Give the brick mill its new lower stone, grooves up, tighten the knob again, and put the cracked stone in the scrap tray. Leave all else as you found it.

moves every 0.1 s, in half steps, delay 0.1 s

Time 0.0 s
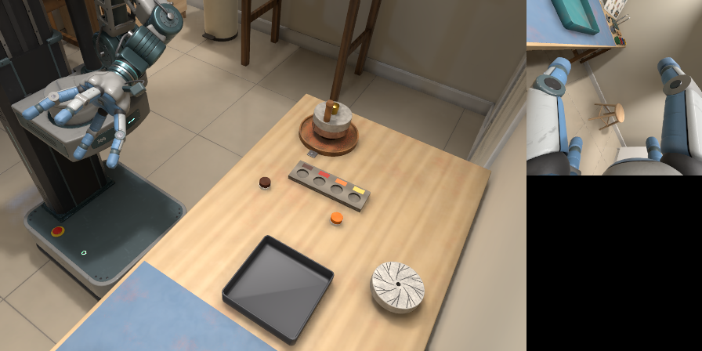C547 R413645404456529415412465533160t500407658i593500658m500593658r407500658e416590505

hold
R500496500
R500484500e500484500
R500470500e502468499
R500456500e500458500
R500448500e495456504
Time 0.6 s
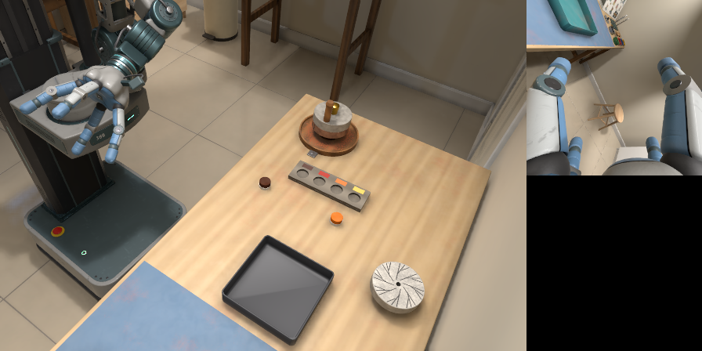C547 R413639404456529415412465533160t500407658i593500658m500593658r407500658e416585505

R500448500e495456504
R499454498e498458501
R500460500e500458500
R500458500e500458500
R500458500e502458499
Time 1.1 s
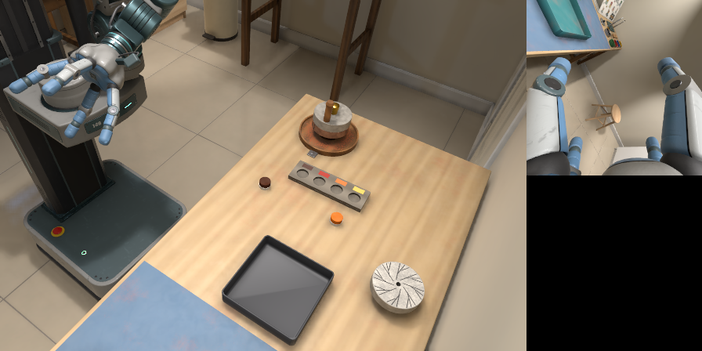C547 R413626404456529415412465533160t500407658i593500658m500593658r407500658e415573505

R499458498e500458500
R500460500e500458500
R500460500e502458499
R500468500e506458495
R500482500e506470495
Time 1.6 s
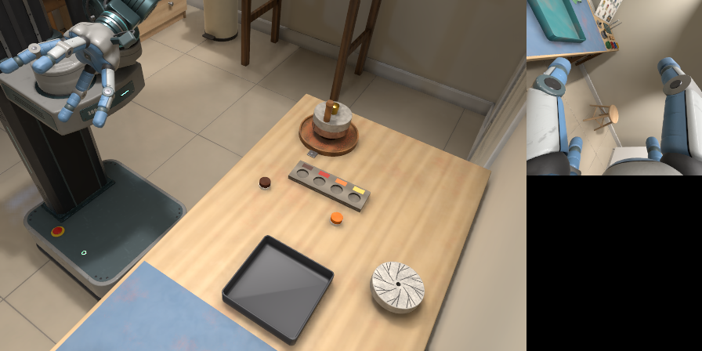C547 R413616404456529415412465533160t500407658i593500658m500593658r407500658e416562505

hold
hold
hold
hold
hold
B501500500
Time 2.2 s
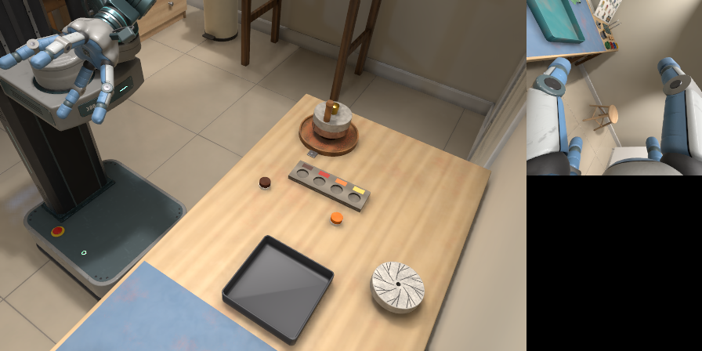C547 R413615404456529415412465533160t500407658i593500658m500593658r407500658e416561504

B507500501
B517500503
B528500505
B539500507
B548500508
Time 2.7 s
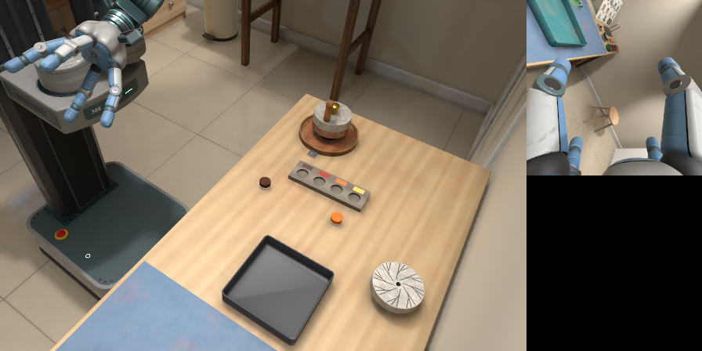C547 R421615399457529414412465532160t500407658i593500658m500593658r407500658e425561498

B555501509
B560501511
B563501510
B565501509
B564501510
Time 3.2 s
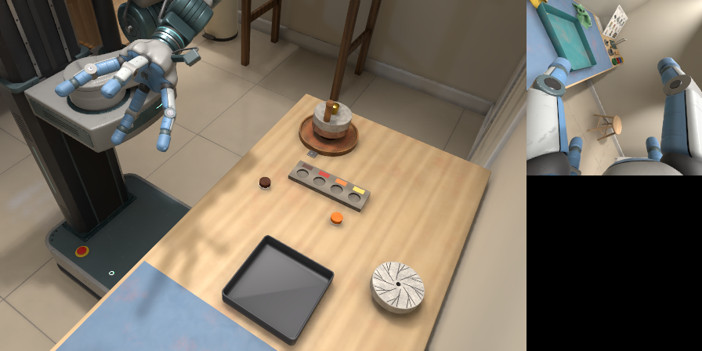C547 R451615383460529413411465529160t500407658i593500658m500593658r407500658e452561482

B561501510
B556500508
B548500507
B539500507
B530500506
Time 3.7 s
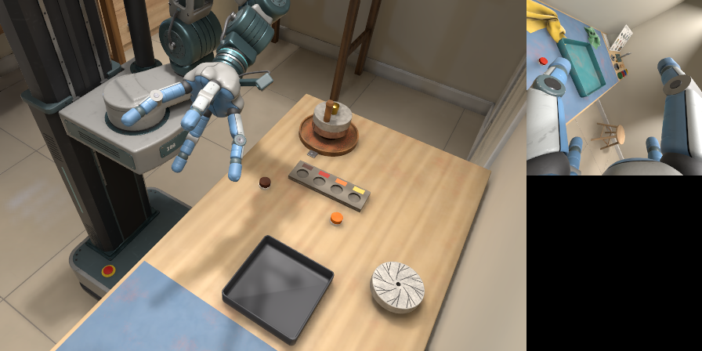C547 R480616368463529412410465526160t500407658i593500658m500593658r407500658e476561468

B519500503
B508500501
hold
hold
hold
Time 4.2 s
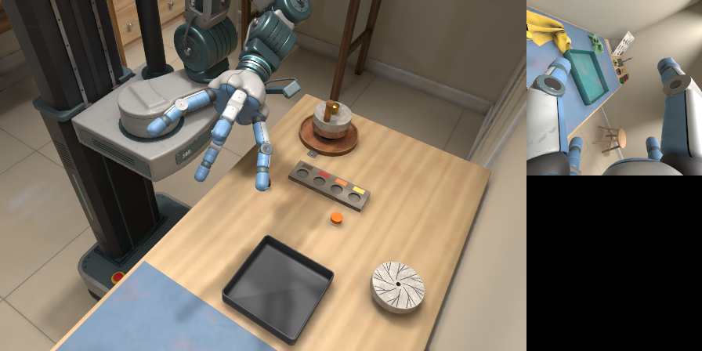C547 R486615365464529411410465525160t500407658i593500658m500593658r407500658e481561466

hold
hold
hold
R502500499
R506502500
R513506499503498500500
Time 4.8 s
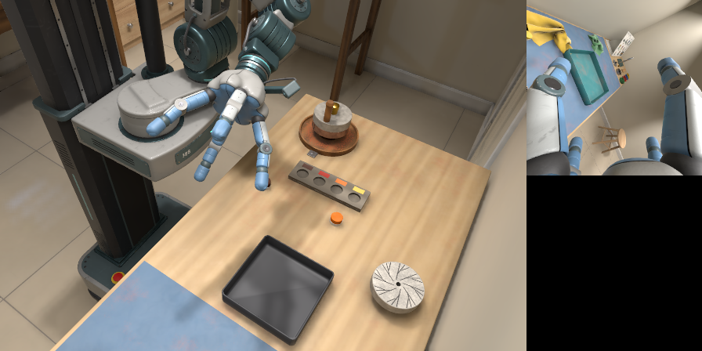C547 R486615365464529411410465525160t500407658i593500658m500593658r407500658e481561466

R520508499504498499500
R524510497506498498500
R531512499507496496500
R538516501510494496500e505498488
R543518500511494498500e507498483
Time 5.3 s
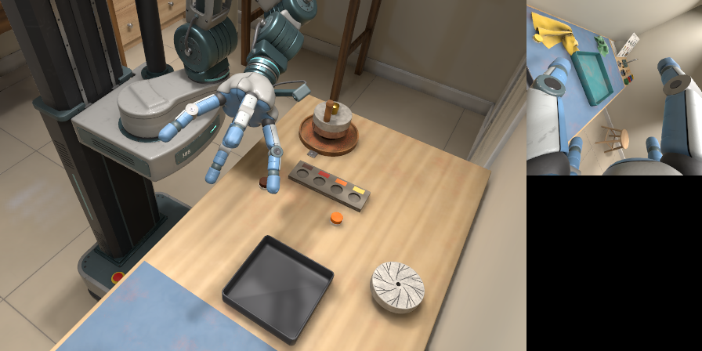C547 R493618365467534412409466521160t500407658i593500658m500593658r407500658e483561464

R547522499511494498500e510500481
R552522502513492497500e511500482
R558524505516490497500e511498482
R561526506516490497500e513498478
R560528508517490498500e512500474
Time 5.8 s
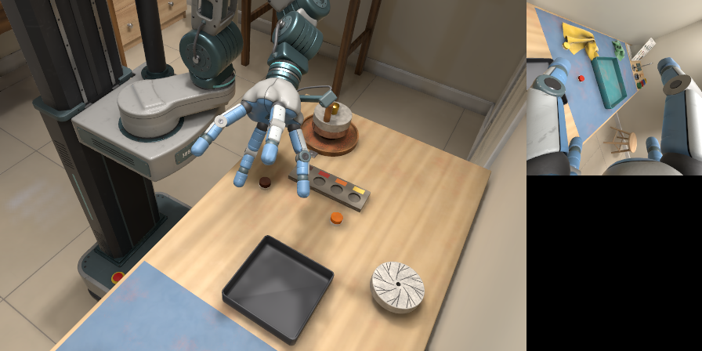C547 R507624366474545415407466511160t500407658i593500658m500593658r407500658e486561459

R561528513520488499500e509500474
R563530514520488499500e508500472
R563530517521486500500e509500468
R561530521523486502500e506500468
R558528527524484503500e505500466
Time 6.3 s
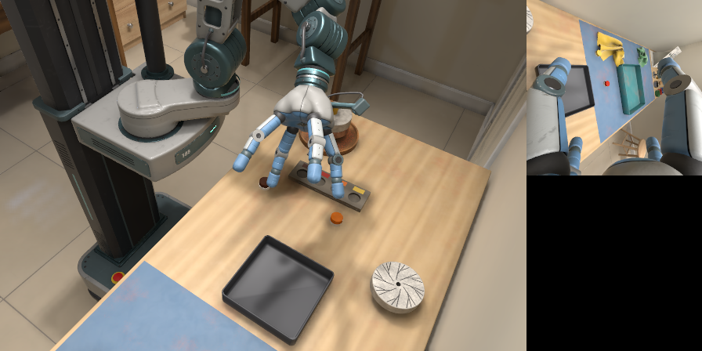C547 R523632370483559422406465495160t500407658i593500658m500593658r407500658e489561451

R553528531524484503500e503500463
R549528532525484505500e498500462
R543526537524484506500e497500460
R535524541525482507500e494500460
R528522544526480509500e490498461
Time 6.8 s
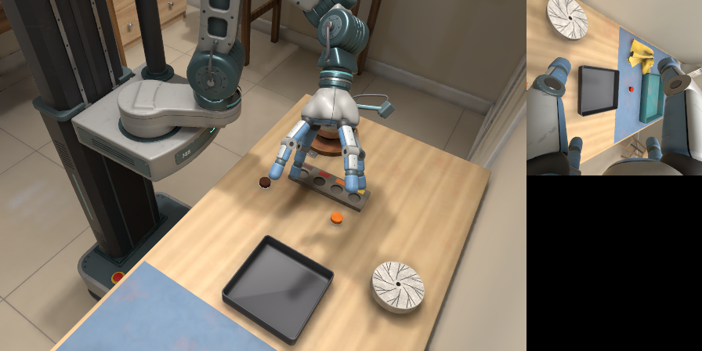C547 R537640379490574434410464474160t500407658i593500658m500593658r407500658e489561441

R519520547525480510500e489498460
R509518547523482512500e486500459
R501514550525482513500e483500459
R494512551523480514500e480500459
R490510549522478513500e479500460
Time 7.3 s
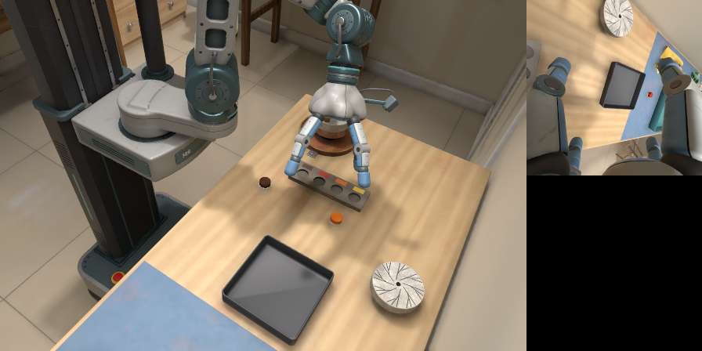C547 R540645392492586449421463451160t500407658i593500658m500593658r407500658e486561431

R490510546519476513500e477500462
R497510545518470511500e478500463
R508512543515464505500e477500464
R524514543516458497500e475500466
R538516549515452490500e474500467
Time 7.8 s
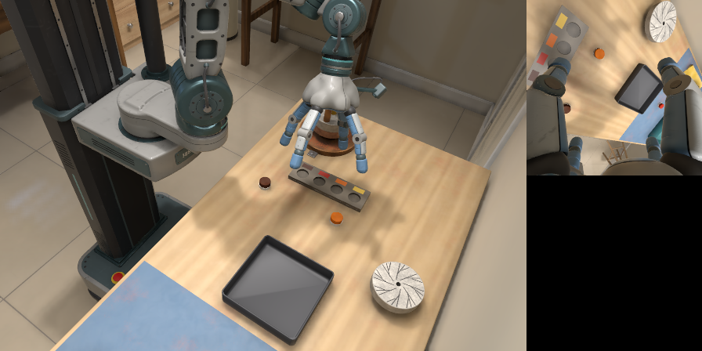C547 R540648405497592460441466427160t500407658i593500658m500593658r407500658e480561422

R545518561517446486500e474500470
R546518577518446481500e472500471
R539514588521448479500e472502474
R529510597524450479500e470502478
R517506602525454480500e470500481
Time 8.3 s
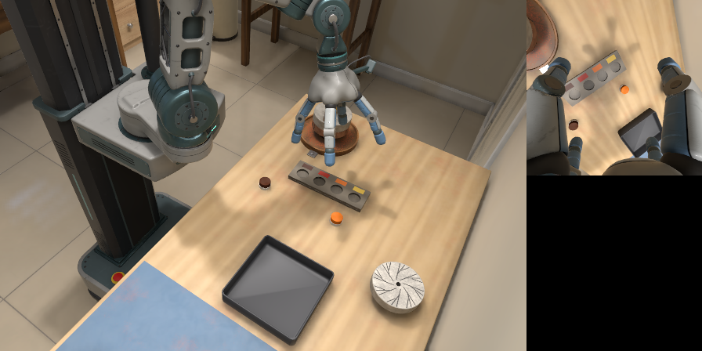C547 R551653424525595479478484404160t500407658i593500658m500593658r407500658e474561417

R504502602525460483500e473500484
R493498596525464486500e476500484
R488494590524468487500e475500487
R484492583522472489500e478500490
R482492571520476493500e481502493
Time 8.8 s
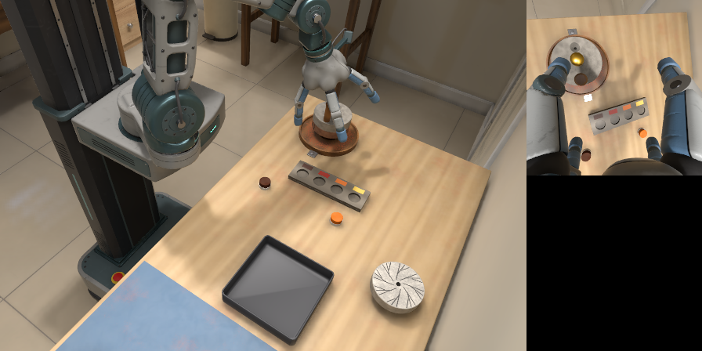C547 R551652450539592508510504401160t500407658i593500658m500593658r407500658e468561414

R482492558518482493500
R484492546514486495500
R488494535510490496500
R493496522507492499500
hold
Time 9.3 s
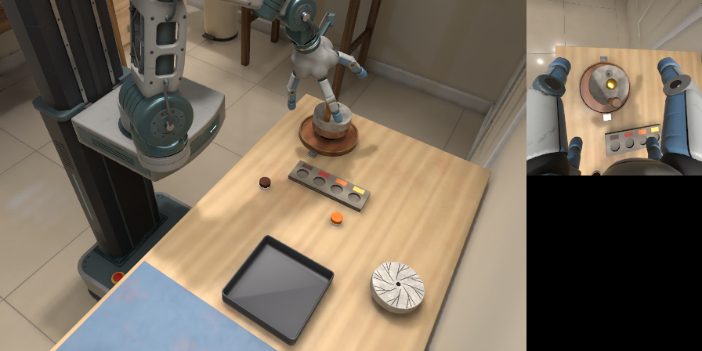C547 R547651463541588524524515404160t500407658i593500658m500593658r407500658e466561413

hold
hold
hold
R512502508494502511500t500508500i492500500m500492500r508500500
R526508517488506523500t500512500i488500500m500488500r512500500
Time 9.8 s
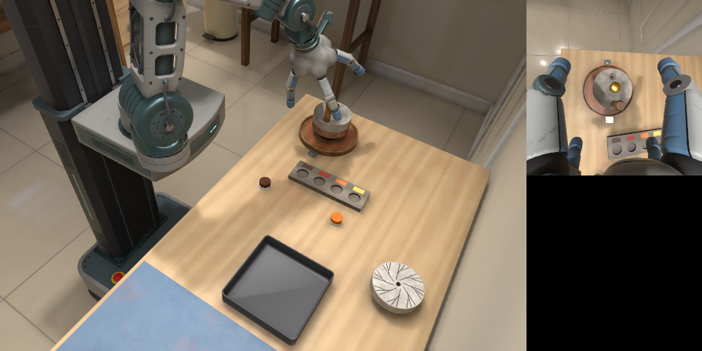C547 R547650464540588525525516404160t500407658i593500658m500593658r407500658e468562414

R538514525481508536500t500511500i489500500m500489500r511500500
R541514525476510542500t500511499i490500499m500489499r510500499
R538520525473510545500t500511500i489500500m500489500r511500500
R535530525473510542500t500511500i489500500m500489500r511500500
R522552516483506526500t500512500i488500500m500488500r512500500
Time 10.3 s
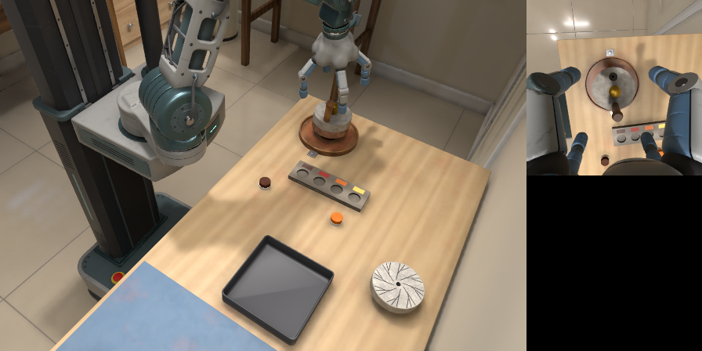C547 R555655469508600505514504401128t500427658i575500658m500574658r425500658e495568431

R508570506t500511500i489500500m500489500r511500500
R499564498500500500500t500512500i489500500m500489500r511500500
R500548497t500512500i489500500m500489500r511500500
R500526500t500512500i489500500m500489500r511500500
Rt500512500i488500500m500488500r512500500
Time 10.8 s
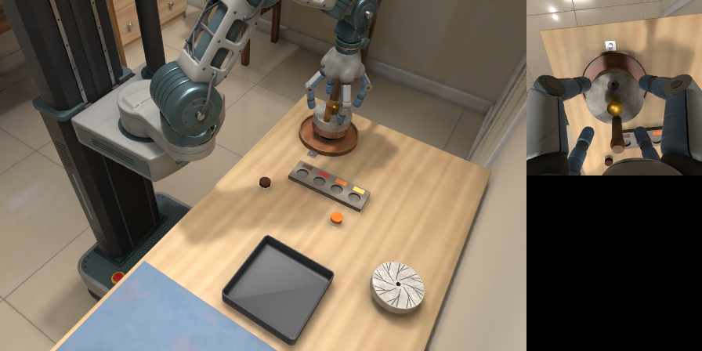C547 R557669471500600500512500401092t500446658i558500658m500558658r442500658e502573436

Rt500512500i488500500m500488500r512500500
Rt500511500i488500500m500488500r512500500
Rt500506500i488500500m500488500r512500500
Rt500504500i494500500m500494500r506500500
Rt500501500
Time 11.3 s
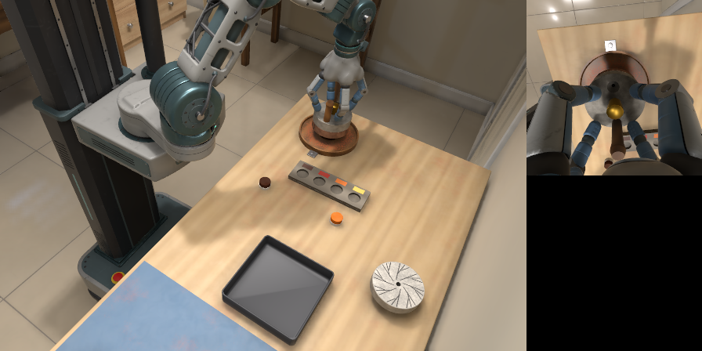C547 R557669471501600500512500401059t500462658i540500658m500540658r460500658e502573436

Rt500511496i485500495m500485495r515500495
Rt500506500i494500500m500494500r506500500
Ri496500500m500496500r504500500
Rt500501502i499500502m500499502r501500502
Rt500504501i497500501m500497501r503500501
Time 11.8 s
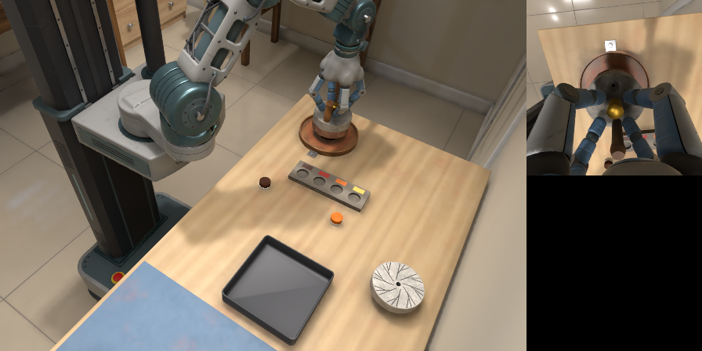C547 R557669471501600500512500401043t500469658i532500657m500532657r468500657e502573436

Rt500505500i496500500m500496500r504500500
Rt500506500i495500500m500495500r505500500
Rt500506500i495500500m500495500r505500500
Rt500506500i495500500m500495500r505500500
Rt500506500i495500500m500495500r505500500
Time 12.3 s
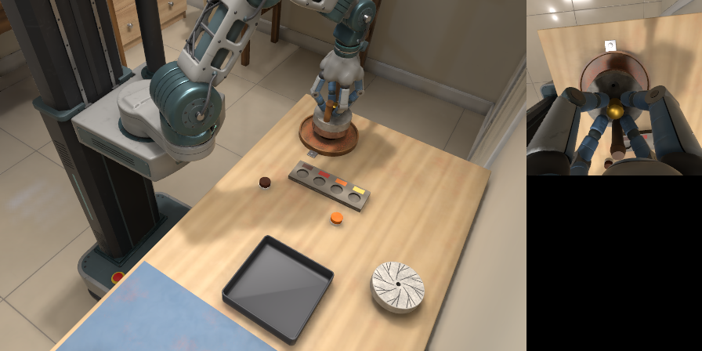C547 R557669471501600500512500401028t500478658i525500658m500525658r475500658e502573436

Rt500506500i495500500m500495500r505500500
Rt500501499i495500500m500495500r505500500
Ri499500500m500499500r505500500
Rr505500500
Rt500511495i485500493m500486493r512500494
Rt500523488i467500480m500467480r530500481
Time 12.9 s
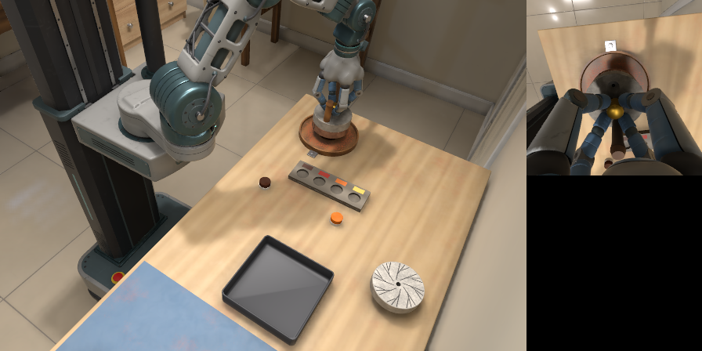C547 R557669471501600500512500401020t500481657i521500658m500520657r482500658e502573436

Rt500527484i460500473m500461473r536500473
Rm500463474r535500474
R502500499500476500500t500525485i462500474
R502500499500432500500r534500475
R502500499500400500500t500526483i460500471m500461472r536500472e500508497
R502500499500386500500t500529480i457500466m500457467r540500467
